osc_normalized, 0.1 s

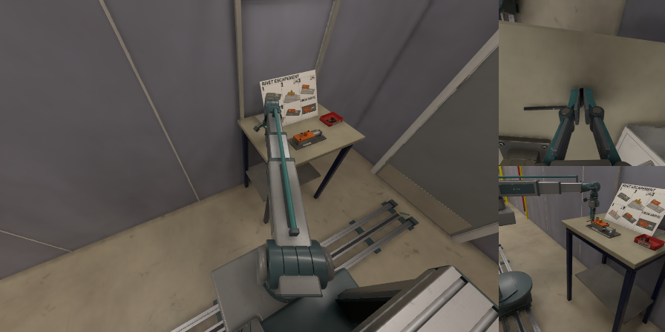R 690 -306 865, 0 -1 -100, 99 17 0, 5. Base. Camera 24 137 1558, 58 -27 -77, -43 -90 0

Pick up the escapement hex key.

[0.004, 0.009, 0.000, 0.001, -0.001, -0.083, 0.87, 0.000, 0.000, 0.000]
